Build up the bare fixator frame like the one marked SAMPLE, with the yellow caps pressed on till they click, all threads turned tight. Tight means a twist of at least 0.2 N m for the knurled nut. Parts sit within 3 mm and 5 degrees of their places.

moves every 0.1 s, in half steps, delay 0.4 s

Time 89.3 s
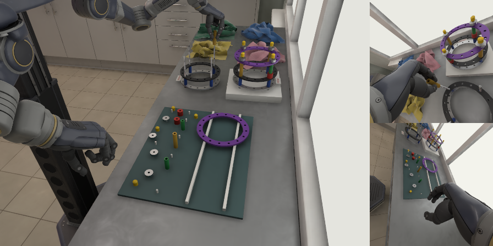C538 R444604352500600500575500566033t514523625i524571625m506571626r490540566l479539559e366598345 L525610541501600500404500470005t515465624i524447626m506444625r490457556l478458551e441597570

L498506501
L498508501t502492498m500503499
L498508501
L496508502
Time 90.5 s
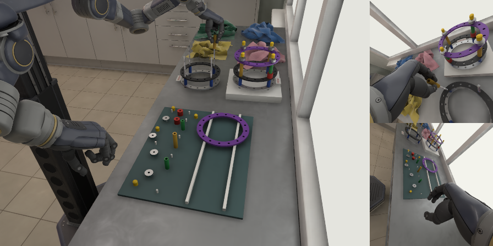C538 R444604352500600500575500566033t514523625i524571625m506571626r490540566l479539559e366598345 L525614540503600499405502470005t515465624i524447626m506444625r490457556l478458551e438601570

hold
hold
L497516499
L497536499
L498554501
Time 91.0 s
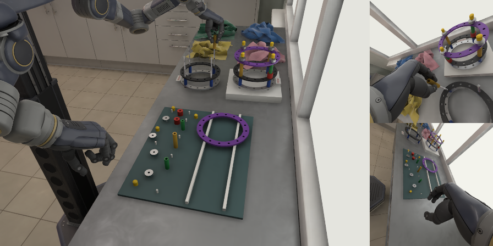C538 R444604352500600500575500566033t514523625i524571625m506571626r490540566l479539559e366598345 L525614540503600499405502470005t515465624i524447626m506444625r490457556l478458551e438601570

L498564501e476530489
L498560501e476526490
L498550501
L498538501
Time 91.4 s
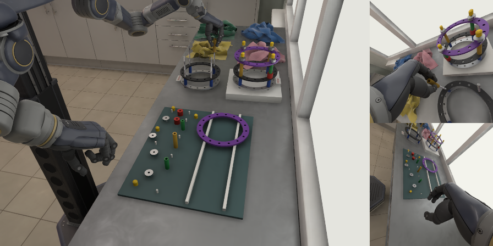C538 R444604352500600500575500566033t514523625i524571625m506571626r490540566l479539559e366598345 L525619540503600499405503470005t515465624i524447626m506444625r490457556l478458551e437603569

L497526499
L498512501
L498504501
hold
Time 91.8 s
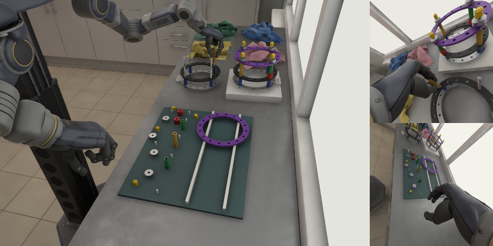C538 R444604352500600500575500566033t514523625i524571625m506571626r490540566l479539559e366598345 L525632540503600499404502470005t515465624i524447626m506444625r490457556l478458551e432609566

hold
Lt501494499i498504498
Lt500498500i499501500m500501500
Lt500501500i500499500m500499500
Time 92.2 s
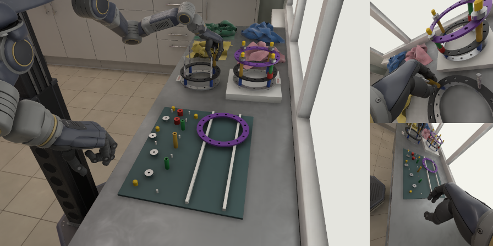C538 R444604352500600500575500566033t514523625i524571625m506571626r490540566l479539559e366598345 L525635540503600499405502470005t515465624i524447626m506444625r490457556l478458551e431611565

Lt500502500i501498500m500497500
L498498501t500503500i500497500m500496500
Lt500504500i500496500m500495500
Lt501511500i500485500m500488500r500502504l500502504
Lt501509500i500485500m500489500l500501503
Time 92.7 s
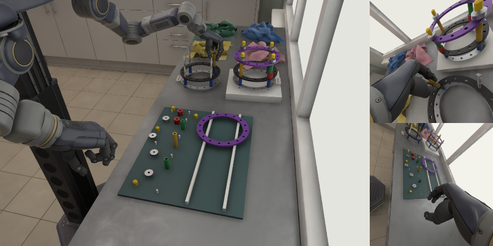C538 R444604352500600500575500566033t514523625i524571625m506571626r490540566l479539559e366598345 L525635540503600499405502470007t514467625i524446626m506443625r490457556l478458551e431611565

Lr500502507l501502506
Lr500500504l501500503
Lm500499500r500500504l500500503
Ll500500502
